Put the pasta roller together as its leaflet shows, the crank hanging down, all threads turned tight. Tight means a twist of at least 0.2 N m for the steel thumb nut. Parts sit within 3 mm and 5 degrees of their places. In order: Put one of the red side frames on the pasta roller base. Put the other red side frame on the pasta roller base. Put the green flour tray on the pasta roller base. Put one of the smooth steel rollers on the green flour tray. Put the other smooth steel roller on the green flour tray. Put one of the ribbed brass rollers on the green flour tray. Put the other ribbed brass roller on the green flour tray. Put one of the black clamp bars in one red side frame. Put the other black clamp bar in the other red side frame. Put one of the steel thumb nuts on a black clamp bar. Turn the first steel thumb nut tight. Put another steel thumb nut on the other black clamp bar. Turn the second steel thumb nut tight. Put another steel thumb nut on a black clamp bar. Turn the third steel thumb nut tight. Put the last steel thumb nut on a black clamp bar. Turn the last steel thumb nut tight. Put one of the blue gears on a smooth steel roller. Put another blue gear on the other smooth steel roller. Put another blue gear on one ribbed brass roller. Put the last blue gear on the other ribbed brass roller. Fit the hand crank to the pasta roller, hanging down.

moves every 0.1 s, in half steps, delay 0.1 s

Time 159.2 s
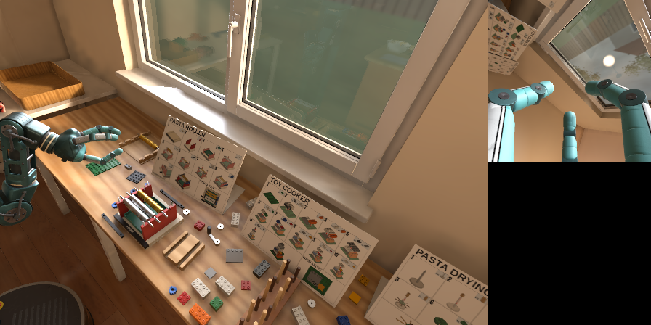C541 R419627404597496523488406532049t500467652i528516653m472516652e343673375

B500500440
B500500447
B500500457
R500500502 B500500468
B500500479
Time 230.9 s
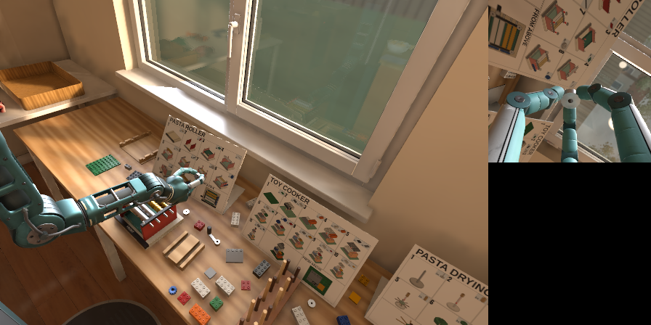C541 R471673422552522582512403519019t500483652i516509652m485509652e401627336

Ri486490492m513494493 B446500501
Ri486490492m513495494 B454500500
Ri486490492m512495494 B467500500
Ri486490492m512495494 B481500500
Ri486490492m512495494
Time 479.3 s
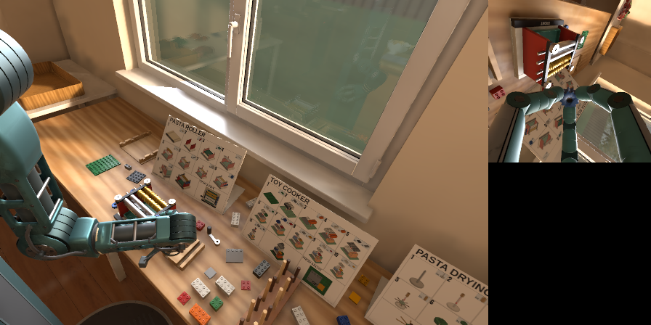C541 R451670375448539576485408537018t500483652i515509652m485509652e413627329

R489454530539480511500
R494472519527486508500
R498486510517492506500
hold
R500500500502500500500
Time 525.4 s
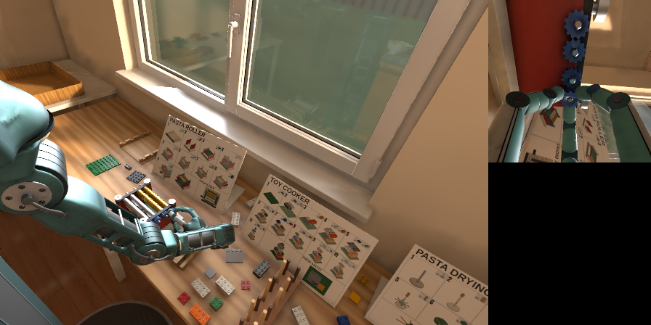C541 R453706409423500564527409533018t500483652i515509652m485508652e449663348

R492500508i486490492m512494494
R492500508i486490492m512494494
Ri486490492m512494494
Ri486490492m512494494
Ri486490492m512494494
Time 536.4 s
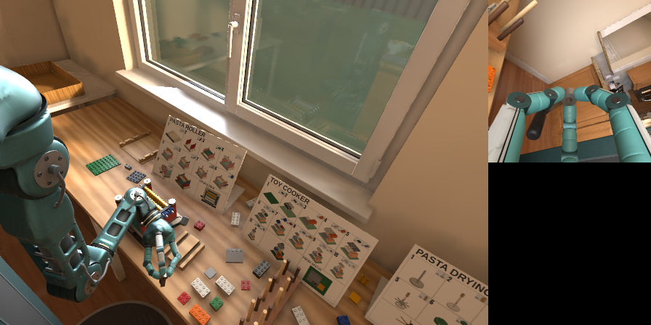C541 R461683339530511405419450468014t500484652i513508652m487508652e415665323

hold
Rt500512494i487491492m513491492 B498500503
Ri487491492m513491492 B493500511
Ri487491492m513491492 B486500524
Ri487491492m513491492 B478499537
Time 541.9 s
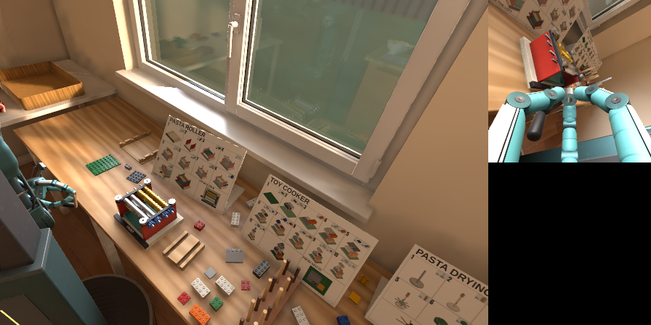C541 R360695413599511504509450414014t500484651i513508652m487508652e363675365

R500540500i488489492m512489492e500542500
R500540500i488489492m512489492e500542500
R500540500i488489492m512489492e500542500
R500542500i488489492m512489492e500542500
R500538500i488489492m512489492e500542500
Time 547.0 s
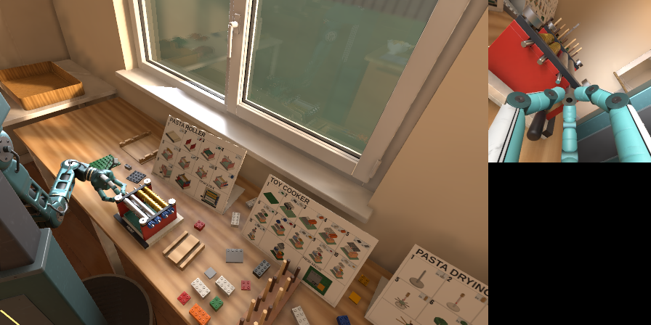C541 R396706427577500436441462429014t500484651i514508652m487508652e353692387

R508498493i489489493m511488492
R508498493i490489493m511488492
R508498493i490489493m511488493
R508500493i490489493m511488493
R508500493i490489493m511488492
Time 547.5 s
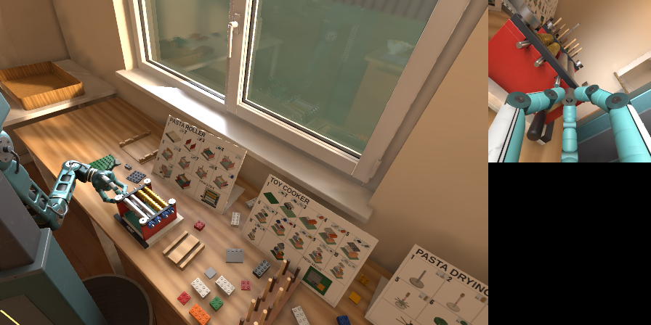C541 R398706426577500436441462429014t500484651i514508652m487508652e354693385

R508500492t500513493i490489493m511488492
Rt500512494i490489493m511488492
R502500498i490489493m511488492
Ri490489493m511488492
Ri490488493m511488493
Ri490488493m511488493
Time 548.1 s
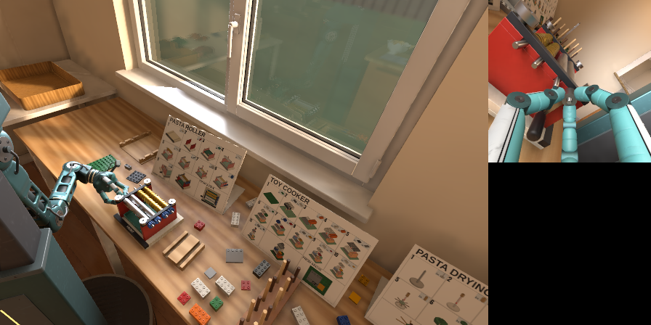C541 R399706425577500436441462429014t500484651i514508652m487508652e354693384

Ri490488493m511488493
Ri490488493m511488492
R502498498i490488493m511488492
Ri490488493m511488492
Ri490488493m511488492
R502500500i490488493m511488493
Ri490488493m510488493
Ri490488493m510488493
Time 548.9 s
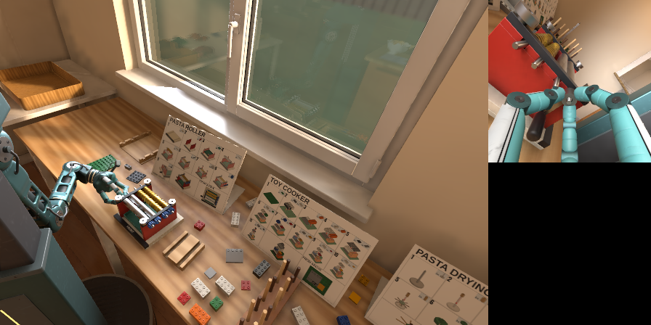C541 R399706424577500436441462429014t500484651i514508652m487508652e355693384

Rt500509496i492492495m508491495
Rt500503499i497497499m503497499
Rt500499500i501500500m499500500
Rt500499500
Rt500498500i501501500m499501500
Rt500497500i502501500m498501500
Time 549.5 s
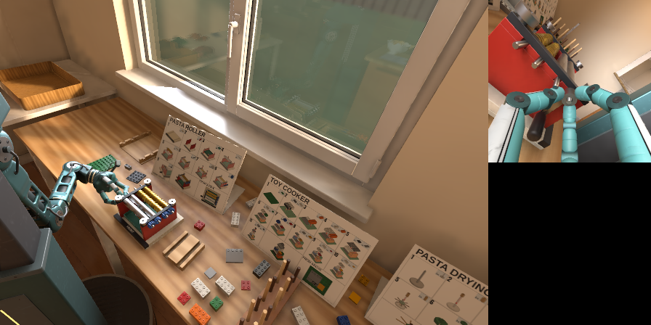C541 R399706424577500436441462429018t500483652i515509652m485509652e355693384

Rt500496500i503502500m497502500
Rt500495500
Rt500495501
Rt500495501
R500498502t500495502
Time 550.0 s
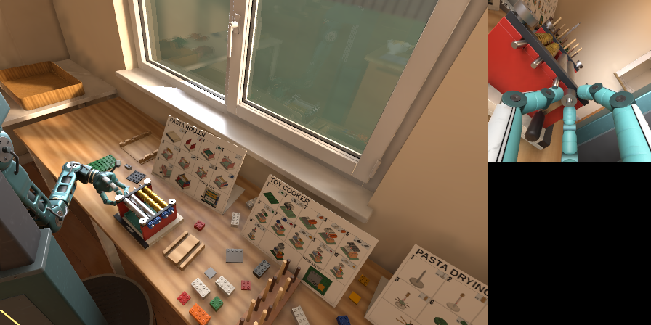C541 R399706424577500436441462429024t500481650i518510652m482510652e355693384

R492498510t500495502
R482500518
R472500526t500497501
R465498529
R467498530t500501500i501500500m499500500
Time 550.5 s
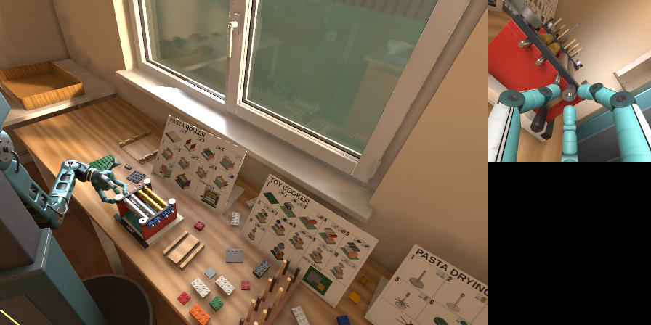C541 R394706428577500436441462429027t500476652i518511652m482510652e352692389

R470494526m499501500
R470488526i501501500
R465482527
R463476531
R462472533
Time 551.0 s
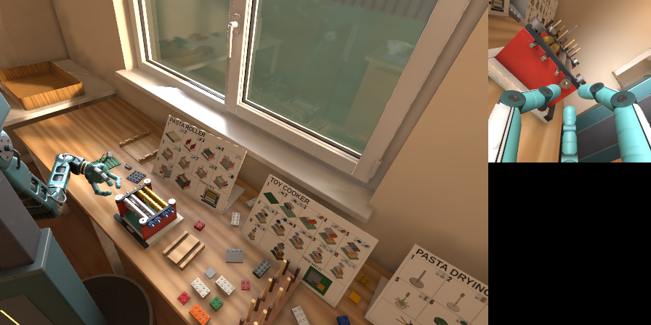C541 R386704435577500436441462429028t500477652i519511652m481511652e349690396

R464474531
R468476526m499500500
R477482520
R485488513
R492492508
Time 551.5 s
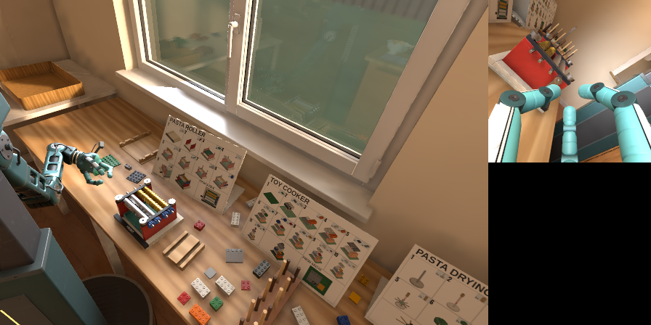C541 R377697443577500436441462429028t500477652i519511652m480511652e344685405

R497496503
hold
R500500500
hold
hold
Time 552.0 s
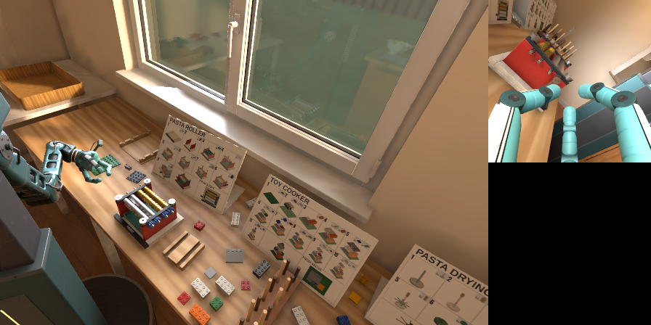C541 R376696444577500436441462429028t500477652i519511652m480511652e344685406

hold
hold
hold
hold
hold
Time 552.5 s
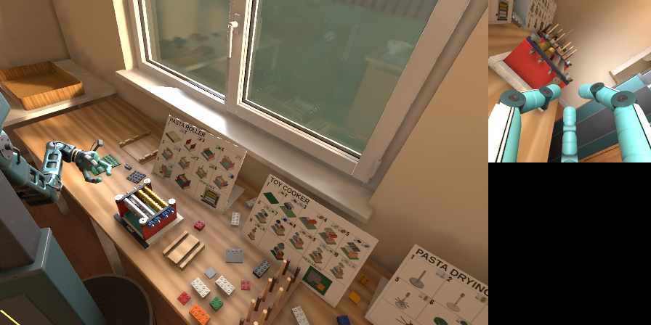C541 R376696444577500436441462429028t500477652i519511652m480511652e344685406

done
